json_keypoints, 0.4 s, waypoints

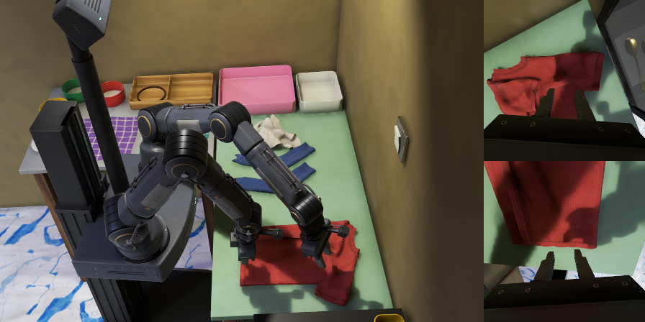R 355 -128 76, -13 19 -97, 13 -97 -21, 35. L 590 -132 84, 26 3 -97, -36 -92 -13, 36. Base. Camera 527 -1093 1368, -12 72 -68, 99 11 -6
{"right": {"points": [370.9, -151.0, 193.0, 351.9, -101.2, 82.0, 358.9, -155.0, 70.5]}, "left": {"points": [559.5, -135.9, 200.2, 580.1, -157.6, 80.7, 600.4, -106.2, 87.9]}, "base": [0.0, 0.0, 0.000]}

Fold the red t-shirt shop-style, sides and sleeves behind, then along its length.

{"right": {"points": [371.0, -174.4, 195.2, 352.8, -130.3, 81.1, 360.5, -188.7, 72.8]}, "left": {"points": [561.3, -149.3, 202.4, 580.8, -182.6, 85.1, 603.0, -128.4, 88.0]}}
